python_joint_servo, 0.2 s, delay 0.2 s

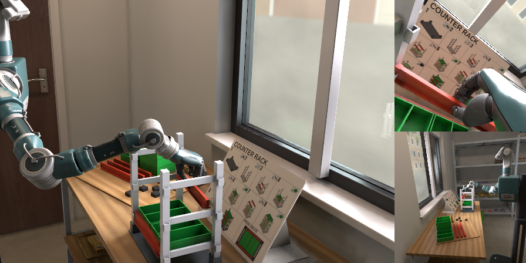R joints 37 49 -12 78 57 -65 -10, 648 -413 218, 14 2 -99, 98 13 14, 5, tips 15 36 124, 24 56 125, 6 57 125, -10 43 56, -22 42 51. Torso joints 731. Base. Camera 394 -1628 776, 21 93 -30, 98 -21 2
arm.servo_j([0.648, 0.855, -0.214, 1.355, 0.992, -1.133, -0.169])
arm.gripper.move(0.005)
arm.move_thumb(0.015, 0.036, 0.124)
arm.move_index(0.024, 0.056, 0.125)
arm.move_middle(0.006, 0.057, 0.125)
arm.move_ring(-0.010, 0.043, 0.056)
arm.move_little(-0.022, 0.042, 0.051)
torso.move(0.731)
base.move(0.000, 0.000, 0.000)

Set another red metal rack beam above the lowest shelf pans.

arm.servo_j([0.668, 0.832, -0.234, 1.348, 0.959, -1.129, -0.147])
arm.gripper.move(0.000)
arm.move_thumb(0.018, 0.053, 0.118)
arm.move_index(0.022, 0.048, 0.122)
arm.move_middle(0.006, 0.051, 0.122)
arm.move_little(-0.021, 0.042, 0.051)
